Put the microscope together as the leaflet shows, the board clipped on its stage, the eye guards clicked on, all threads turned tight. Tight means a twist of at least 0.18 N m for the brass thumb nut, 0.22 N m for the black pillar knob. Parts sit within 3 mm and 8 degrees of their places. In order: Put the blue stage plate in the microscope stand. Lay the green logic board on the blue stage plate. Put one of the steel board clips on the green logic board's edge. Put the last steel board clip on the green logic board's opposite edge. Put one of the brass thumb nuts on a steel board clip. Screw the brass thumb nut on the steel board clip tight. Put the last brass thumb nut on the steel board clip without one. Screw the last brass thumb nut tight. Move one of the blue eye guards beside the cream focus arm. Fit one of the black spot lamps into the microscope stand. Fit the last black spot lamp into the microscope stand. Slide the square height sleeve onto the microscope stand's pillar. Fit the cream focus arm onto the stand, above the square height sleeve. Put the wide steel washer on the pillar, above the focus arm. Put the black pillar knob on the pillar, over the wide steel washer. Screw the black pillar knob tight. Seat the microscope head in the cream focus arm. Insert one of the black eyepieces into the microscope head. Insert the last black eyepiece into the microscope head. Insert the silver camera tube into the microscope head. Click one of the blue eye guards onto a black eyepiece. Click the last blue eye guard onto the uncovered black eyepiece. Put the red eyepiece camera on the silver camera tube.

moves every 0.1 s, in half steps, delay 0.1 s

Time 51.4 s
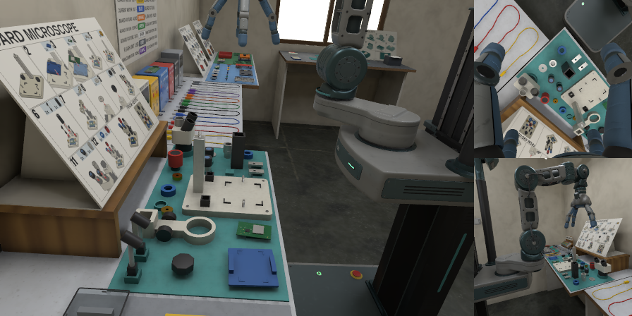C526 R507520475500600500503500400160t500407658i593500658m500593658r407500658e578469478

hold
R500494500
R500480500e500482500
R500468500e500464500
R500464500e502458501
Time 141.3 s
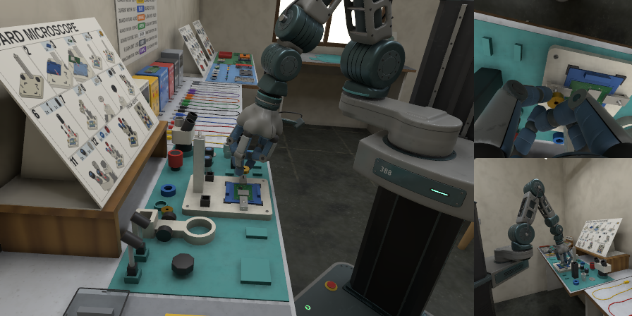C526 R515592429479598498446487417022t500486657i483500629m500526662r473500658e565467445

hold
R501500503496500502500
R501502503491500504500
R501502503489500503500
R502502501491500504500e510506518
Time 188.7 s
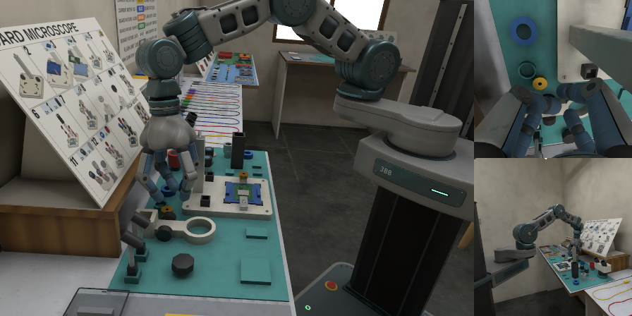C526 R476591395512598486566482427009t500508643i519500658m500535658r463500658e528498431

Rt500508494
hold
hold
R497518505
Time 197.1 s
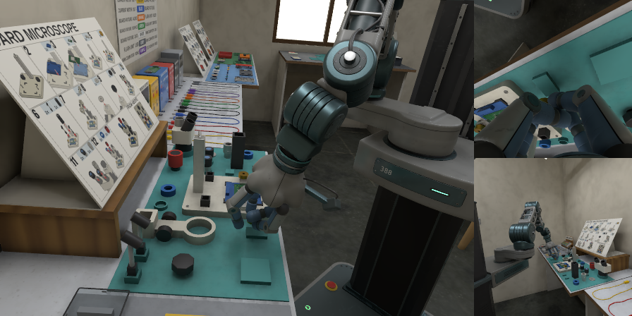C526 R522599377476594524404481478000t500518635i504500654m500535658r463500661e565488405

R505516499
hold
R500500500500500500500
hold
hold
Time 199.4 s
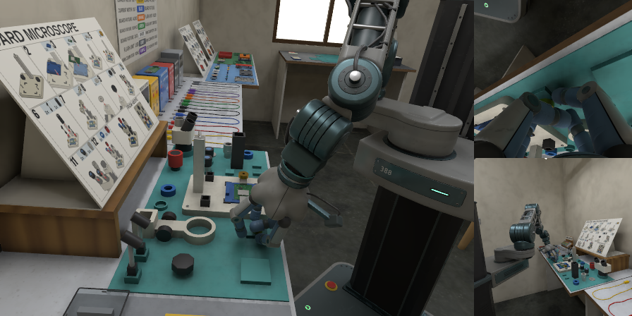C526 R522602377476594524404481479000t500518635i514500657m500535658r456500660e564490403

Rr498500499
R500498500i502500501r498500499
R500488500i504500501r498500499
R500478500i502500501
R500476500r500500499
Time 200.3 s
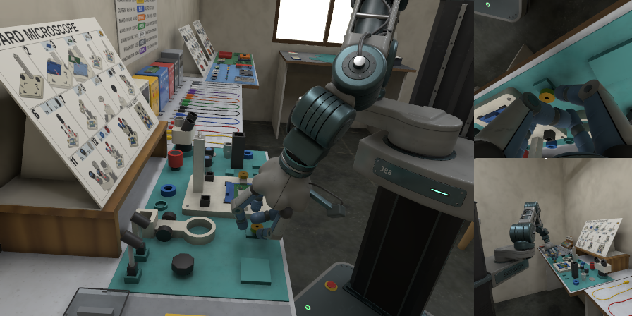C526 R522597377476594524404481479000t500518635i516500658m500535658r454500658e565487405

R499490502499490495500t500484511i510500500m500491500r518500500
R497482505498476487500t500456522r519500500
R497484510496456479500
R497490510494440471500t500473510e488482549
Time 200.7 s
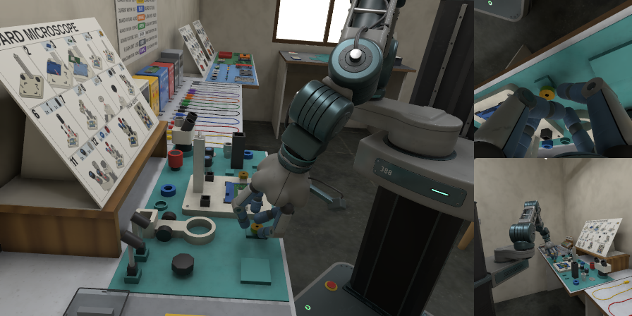C526 R522595378481596519408489462026t500483655i525500658m500527658r471500658e564484409

R496492511490432469500m500499500
R495492513487430471500
R495494513485434475500
R495496513486444480500
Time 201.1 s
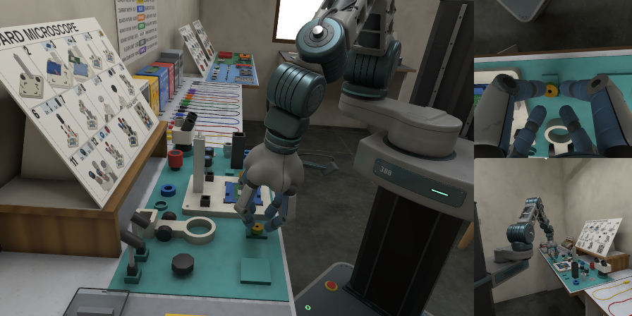C526 R521593380493600506432500426034t500474657i526500658m500526658r473500658e560481419

R495506509491468488500
R497514505496488495500
R499512502
hold
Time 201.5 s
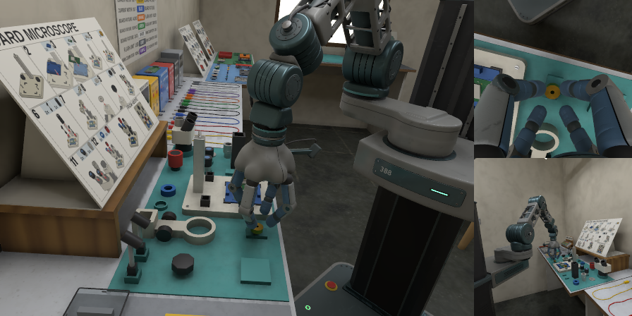C526 R521595381500600500449500414034t500474657i526500658m500526658r473500658e557482421

hold
hold
R500514500
R500526500
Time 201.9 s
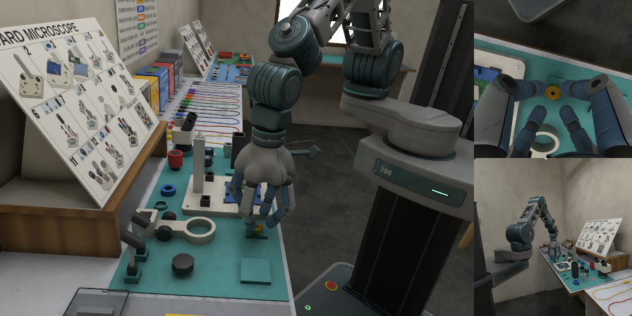C526 R521596382500600500449500414034t500474657i526500658m500526658r473500658e557482421

R500530500
R500522500
R500512500
hold
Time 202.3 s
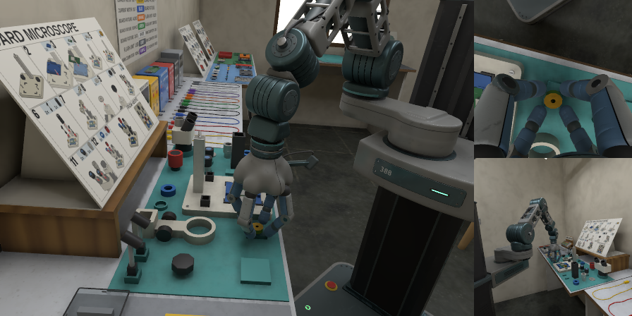C526 R521601382500600500449500414034t500474657i526500658m500526658r473500658e555484419

hold
R500500500t500505500i494500500m500495500r505500500
hold
Rt500505500i499500500m500495500r505500500
Rt500505500i499500499m500495500r501500500
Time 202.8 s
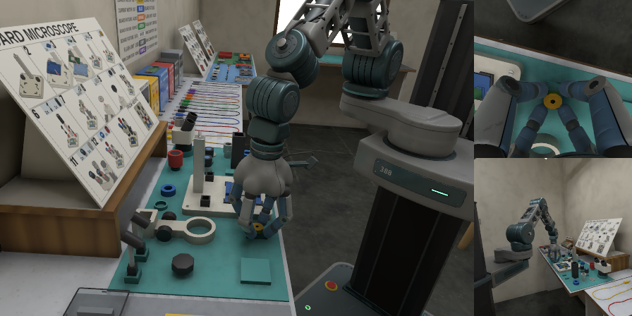C526 R521601381500600500449500414025t500478658i525500659m500522658r476500658e555484419

Rt500501500m500495500
Rt500502499i492500497m500496498r505500498
Rt500505497i488500496m500492496r510500496
Rt500506497i487500495m500491495r511500495
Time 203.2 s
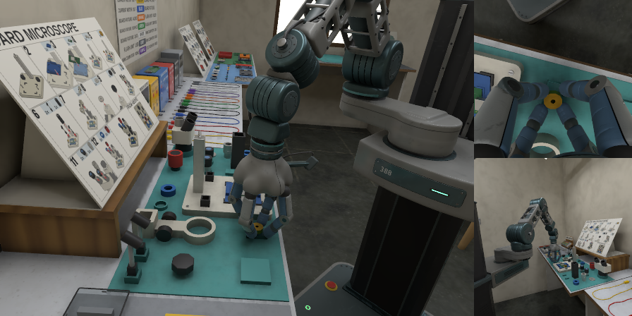C526 R521601381500600500449500414022t500480657i524500658m500520658r480500657e555484419

R500500500t500506497i486500494m500490495r511500495
R497488505500492500500t500507497i487500494m500489494e505500507
R494478510500482500500i486500494m500488494e508496514
R494476515500458500500t500506497i491500496m500490495r507500497
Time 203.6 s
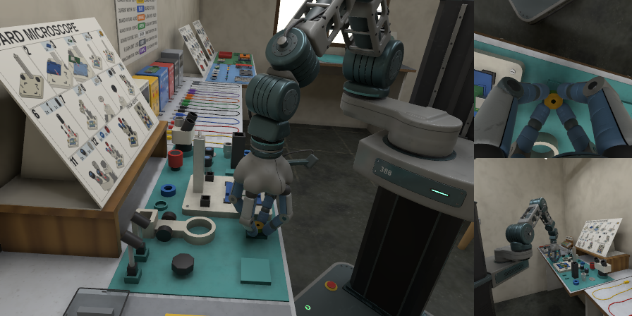C526 R520598383500600500458500409021t500480657i521500657m500520657r481500656e556484420

R493482519500436500500t500507497i490500496m500489495r508500497
R490486524500424500500m500488495r509500496
R489488526500420500500
R489490526502418501500e503494515
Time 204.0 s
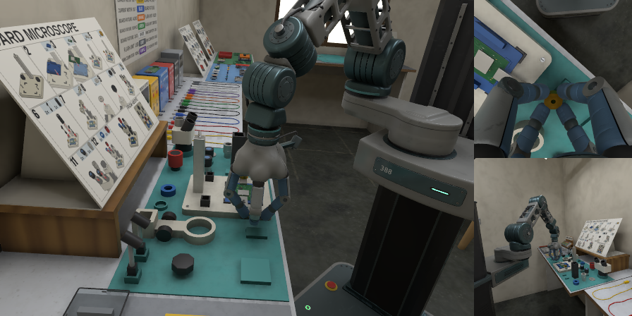C526 R519595387500600500505500400021t500480657i521500657m500520657r480500657e557481424

R489490526502416501500e503496515
R491490527500416500500e502498517
R491490527500418500500
R492492525500420500500
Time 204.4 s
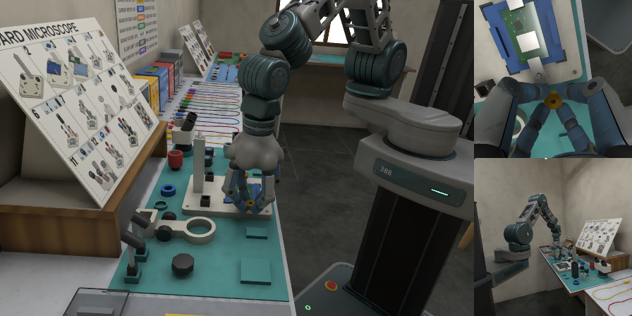C526 R517593393500600500562500421021t500480657i521500657m500520657r480500657e557480428

R489492526502422501500
R490492524502430501500
R491494523500440500500
R494500518500460500500
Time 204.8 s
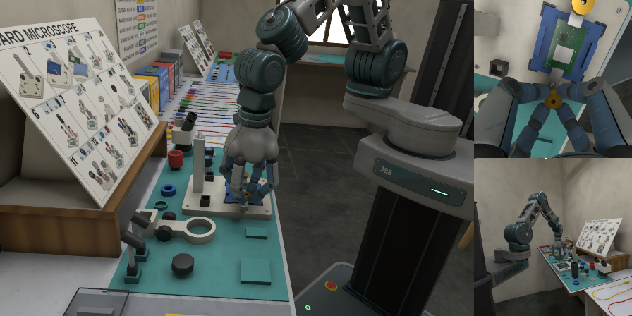C526 R515592398500600500593500462021t500480657i521500657m500520657r480500657e557478431

R495504513500478500500
R496504507500490500500m499488494
Rt500506497i492500497m499489495r507500497
Rt500505498i494500498m499491496r506500498
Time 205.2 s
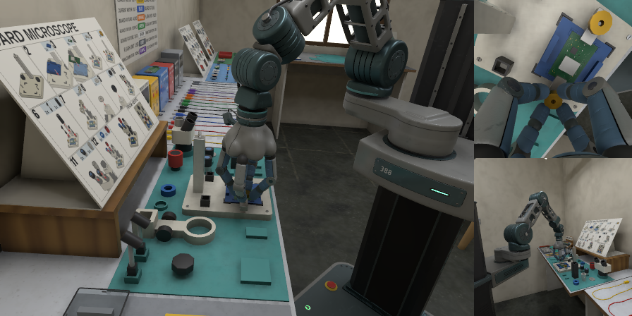C526 R514593400500600500596500473021t500480657i521500657m500520657r480500657e557478431

Rm499491496
Ri493500497m499491496
R503502499m499491496
R503506499500498500500m499491496
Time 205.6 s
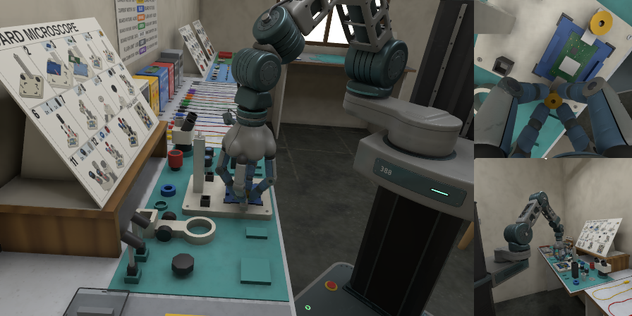C526 R514593400500600500596500472021t500480657i521500658m500520657r480500657e557478431

R502508501m498491496
R500510500m498491496r506500497e502508501
R500510500i494500497m498491496
R500508500m498491496
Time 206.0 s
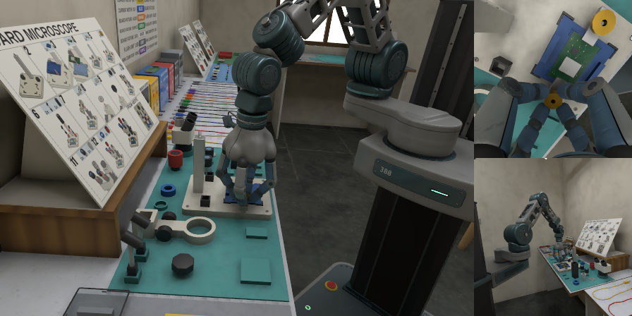C526 R514595400500600500596500473021t500480657i521500658m500520657r480500657e556480431

Rm498491495
Rm498491496
Ri494500498m498491496
Rm498492496
R500500500500504500500t500507497i492500497m498489495r508500496
R500500500500516500500t500512494i485500493m498483491r515500493
R500500500500534500500t500514493i481500491m498479489r518500491
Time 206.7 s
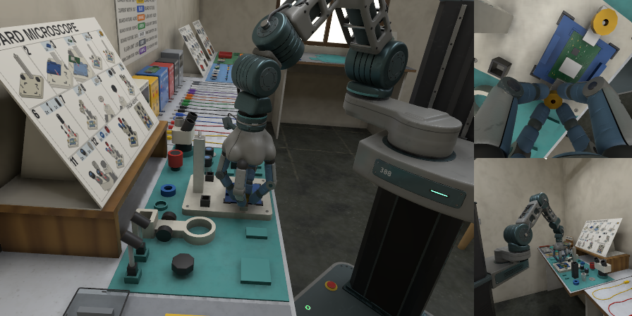C526 R514595400500600500596500471021t500480657i521500657m500520657r480500657e556480431

R500500500500564500500m498479489
R501500498500590500500t500514493i480500490m498478488r519500490
R501500498500602500500t500516492i478500488m498476486r522500488e504506500
R503498499500606500500t500518490i475500486m498473484r524500486
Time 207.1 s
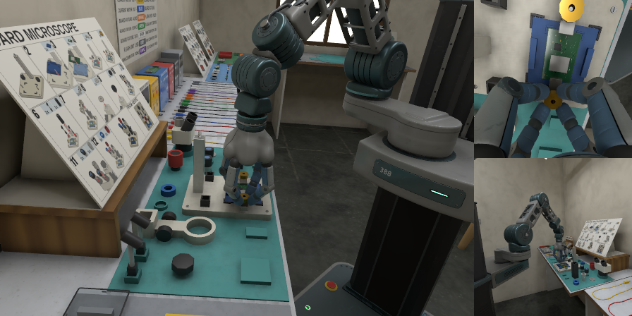C526 R514595400500600500569500427020t500480657i520500657m500519657r481500656e556480431

R503498499500606500500t500519490i474500485m498472483r525500485
R501500498500604500500m498472482
R503498499500604500500m498472483
R503498499500606500500m498472483e503506502
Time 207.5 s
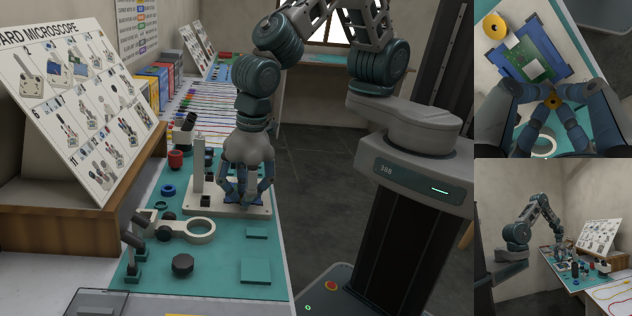C526 R514595400500600500498500400019t500481656i520500657m500519656r481500656e556480431

R501498498498606499500m497472483
R503498499500606500500m497472483
R501498498500604500500m497472483
R501498498500604500500m497472483
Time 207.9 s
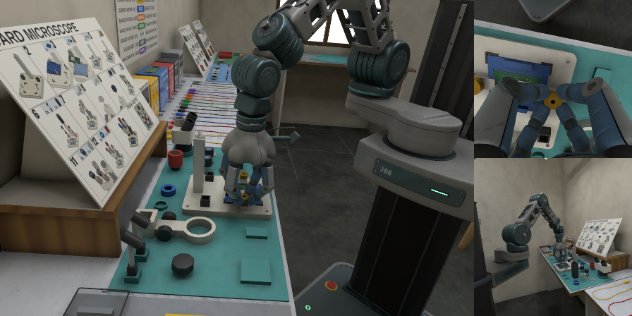C526 R514595400500600501428500431019t500481656i520500657m500519657r481500656e556481431

R501498498500606500500m497472483e503502502
R501498498500606500500m497472483
R501498498499604502500m497472483r526500484
R501498498499604502500t499518490m497472483
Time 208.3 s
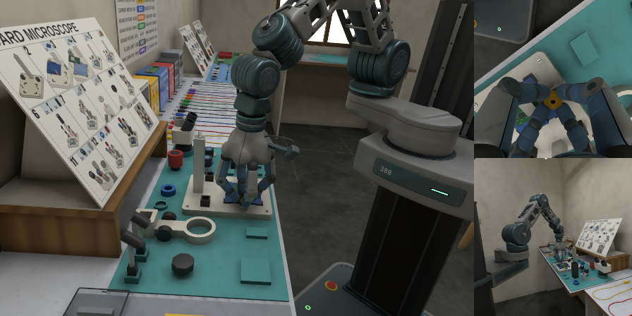C526 R514595400500600501401500510019t500481656i520500657m500519657r481500656e557481431

R501498498500606500500t499518490m497472483e502502501
R501498498500606500500t499518490m497472483
R501498498500606500500t499518490m497472483
R501498498499604502500t499518490m497472482e507500504
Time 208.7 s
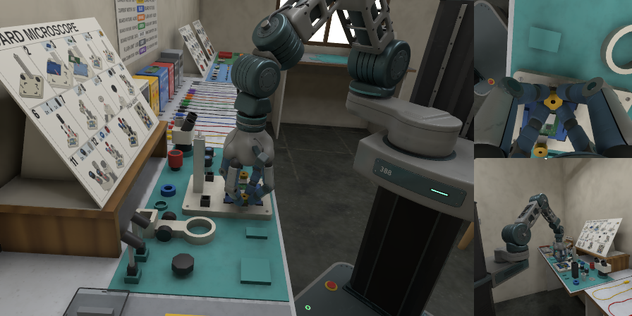C526 R514595400500600501429500571019t500481656i520500657m500519657r481500656e557481431

R501498498499604502500t499518490i475500486m497472482
R501498498500606500500t499518490m497472482
R499498497500606500500t499518490m497472482
R501498498500606500500t499518490m497472482e507502504
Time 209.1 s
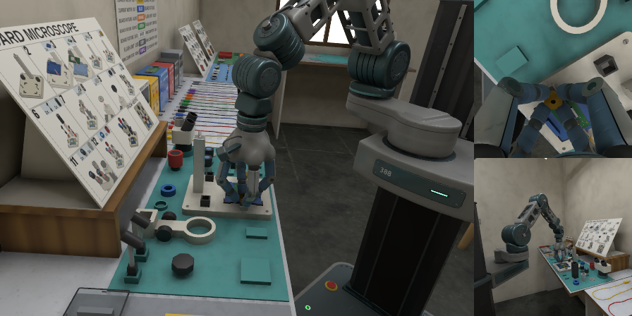C526 R514595400500600501499499600019t500481656i520500657m500519657r481500656e557481431

R501498498499606502500t499518490m496472482
R501498498499598502500t499518490m496472482r526500484
R501498498500562500500t499518490m496472482
Rt499518490m496472482
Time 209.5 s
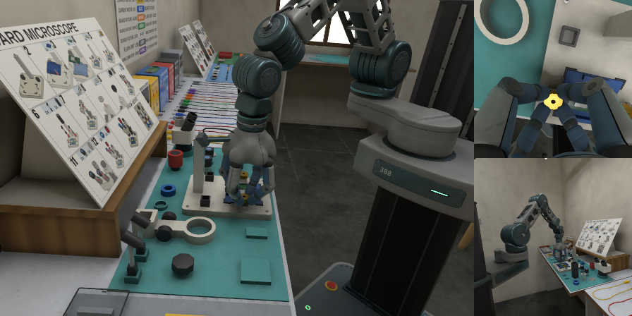C526 R514595400500600500566500576019t500481656i520500657m500519657r482500656e558482431

Rt499518490i475500486m496472482
Rt499518490m496472482
Rt499514493i481500490m497478488r520500489
R500498500500494500500t500505498i493500497m499492497r507500497
R500498500500488500500t500499500i501500500m500501500r499500500
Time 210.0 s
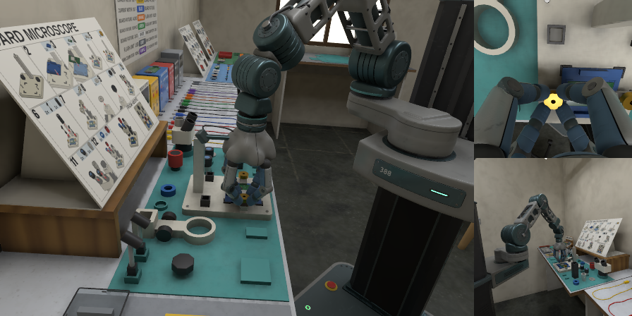C526 R514595400500600500569500573019t500481656i520500657m500519657r481500656e557482431

R500500500500478500500t500497500i503500500m500503500r497500500
R500500500500464500500
R499500502500434500500
R499500502500404500500e502504501
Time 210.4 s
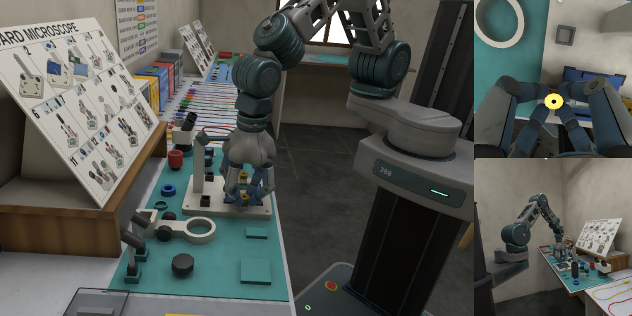C526 R514595400500600500551500586025t500478656i523500657m500522657r479500657e557481431

R500500500498390499500t500499500i501500500m500501500r498500500
R502500501498390499500m500501500
R500500500500390500500i501500500
R500500500500388500500t500499501i501500500m500501500r498500501e500500500
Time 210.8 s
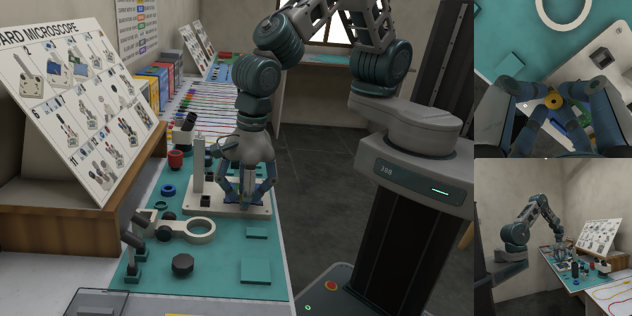C526 R514595400500600500465500594027t500477656i524500657m500523657r477500657e557481431

R500500500500388500500t500498501m500501500
R500500500500390500500m500501500
R498500499500390500500m500501500
R500500500500388500500e502500501
